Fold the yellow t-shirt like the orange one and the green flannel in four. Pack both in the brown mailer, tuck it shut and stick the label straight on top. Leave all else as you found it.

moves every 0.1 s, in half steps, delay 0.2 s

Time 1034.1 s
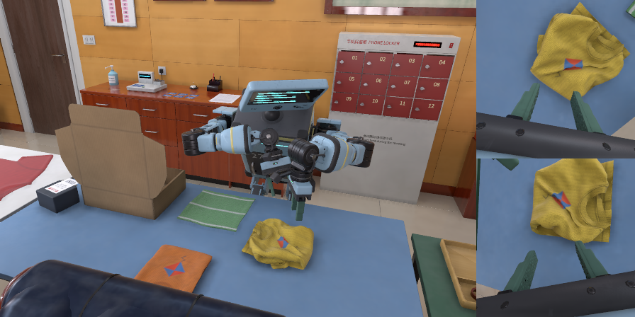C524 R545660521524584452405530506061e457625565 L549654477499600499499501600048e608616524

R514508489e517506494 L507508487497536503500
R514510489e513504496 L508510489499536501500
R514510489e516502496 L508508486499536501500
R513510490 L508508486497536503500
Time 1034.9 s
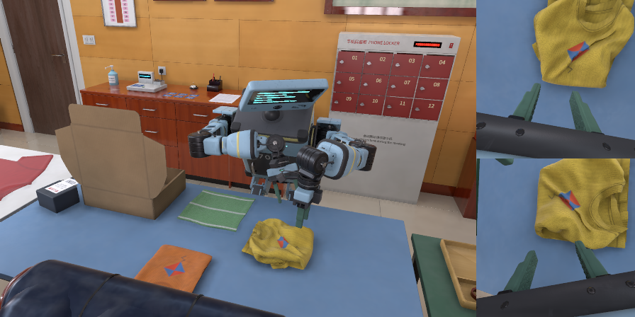C524 R551663517524584452405530506061e463626564 L552657471495600498550504586046e610619524

R515508490 L506512489499536501500
R517506491 L504510490497536503500
R516504493 L504512493497536503500
R516506493 L506516494497536500500
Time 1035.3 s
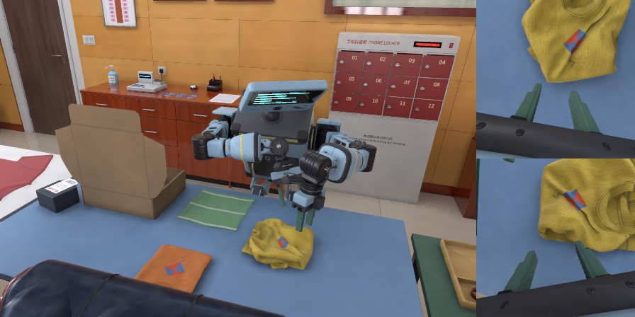C524 R554665514524584452405530506061e467628563 L553660469493600498572506569045e611620523

R515506490 L504518493494536500500
R515506490 L503518491496536501500
R518506493 L504520493497536500500
R517506491 L503522494497536500500
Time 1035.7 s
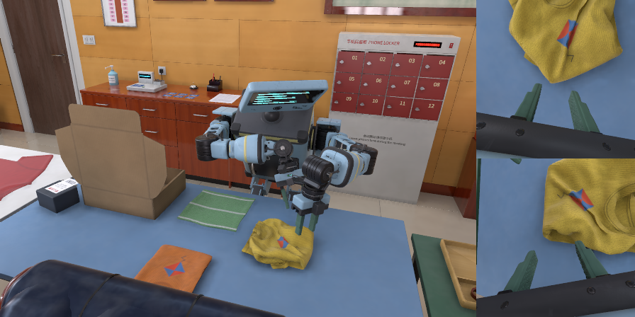C524 R558666512524584452405530506061e471628562 L554663467491600498588509546045e612622523

R517506491e518498498 L503522494496536501500
R518506490e521498498 L503524494496536501500
R518504490e521500498 L503524494494536500500
R517504491e521500498 L503526494494536500500
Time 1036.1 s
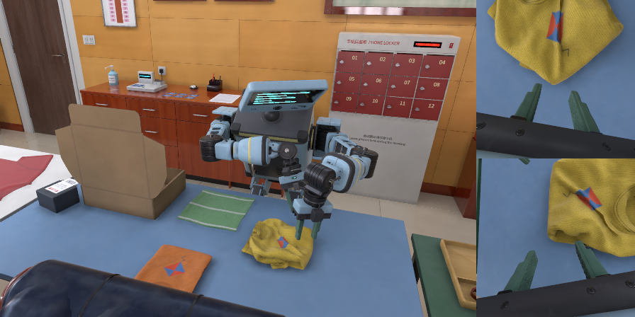C524 R562668510524584452405530506061e475629561 L555668466490599498597510520045e612625523

R517504491 L503528494497536500500
R516504493 L503526497497534500500
R508502494 L501516499497522500500
R504500499
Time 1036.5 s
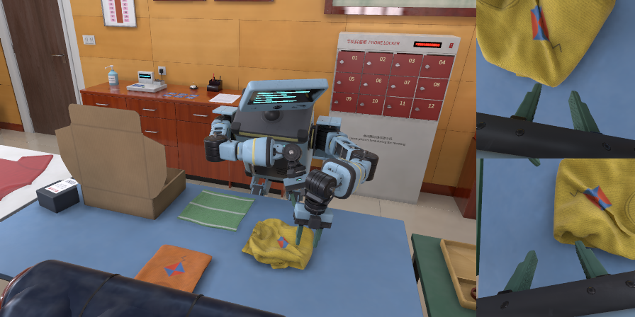C524 R566669509524584452405530506061e479629561 L556674465489599498599511492045e613628523

hold
R500500500
R499502499499500501494 L500500500
R499514496492502503500 L500508500500502503500
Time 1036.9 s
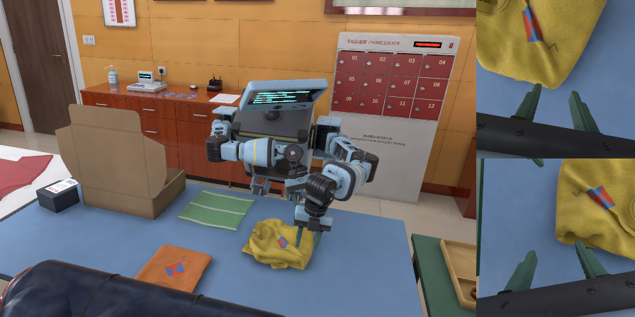C524 R566669508524584452405530506061e481629561 L556675465489599498598511486045e614629523

R499524496484504504489 L500518500501502504500
R499528496482504507500 L501522499501502504500
R497528494480504509495 L499520499501502504500
R499528493482504507500 L499520499501502504500
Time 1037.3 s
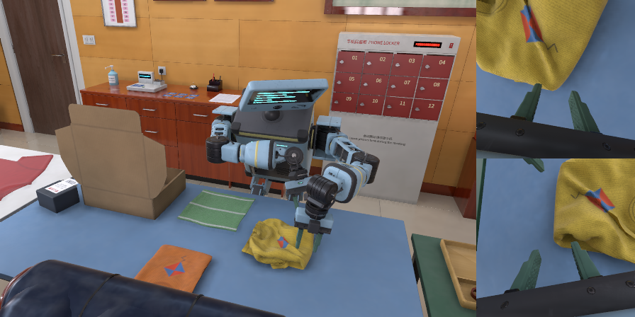C524 R566673507520580443404527505049e481630561 L556678465487599498598513484045e615631523

R497526492483504506500 L499520499501502504500
R497524492487504504500 L500522500501502504500
R497524492492502503500e503504500 L500522500501502504500
R499522487 L500520500500502503500e506506500
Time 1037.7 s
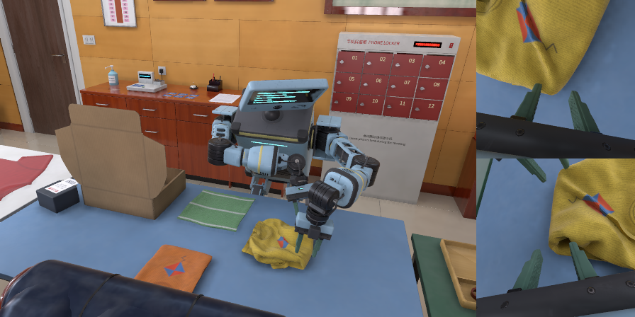C524 R566678506515574434403524505044e482632561 L556682465484599500597516483045e615633523

R501520482 L500520500e503502500
R503522477 L500520500
R503520475 L500522500
R503520472500500500497e510528501 L500524500
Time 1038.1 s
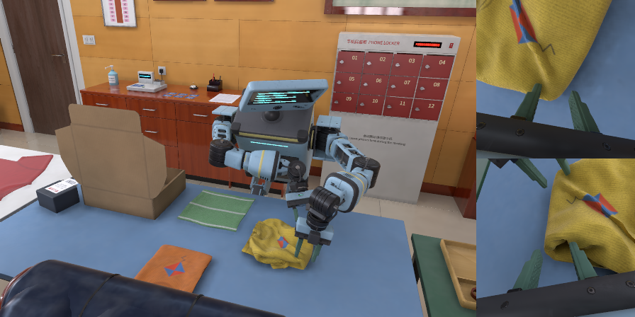C524 R565683502514572432403523505044e484634561 L556687465482598500597518482045e616635523

R503516472e510536501 L499520499
R501508484e508524500 L499512499
R500502494
hold
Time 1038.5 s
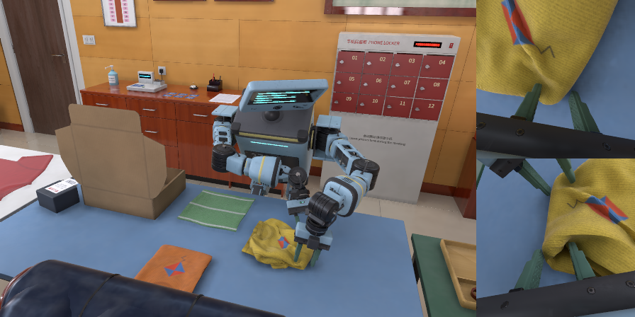C524 R566687497514572432403523505041e486640561 L555691465482598500597518482045e616637523

hold
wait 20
R500502500500500500490 L499500501500500500486
R500504500500500500490 L499502501500500500470
R500504497500500500490
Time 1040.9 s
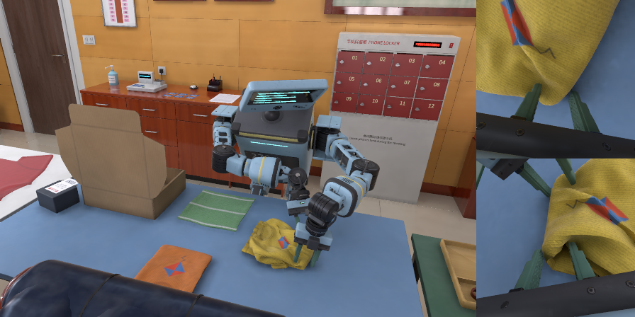C524 R566687496514572432403523505040e486641561 L555691465482598500597518482045e616638523

R500502497500500500490
R500500500500500500490
hold
hold
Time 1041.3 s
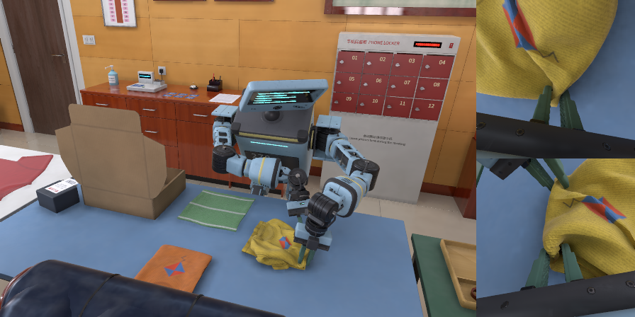C524 R566688496514572432403523505015e486641561 L555692465482598500597518482015e616638523

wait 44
R500500500500500500492 L500500500500500500493
R500500500500500500492 L500500500500500500493
R500500500500500500494 L500500500500500500493
hold
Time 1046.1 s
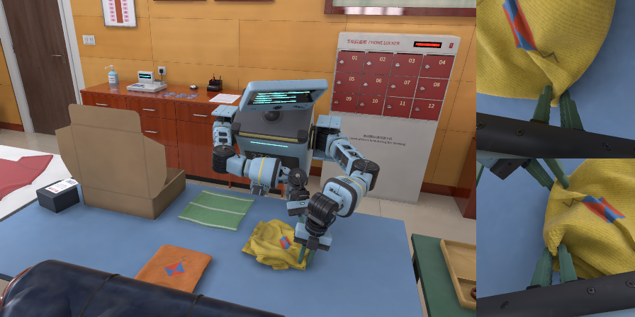C524 R566688496514572432403523505007e486641561 L555692465482598500597518482015e616638523

hold
hold
hold
hold
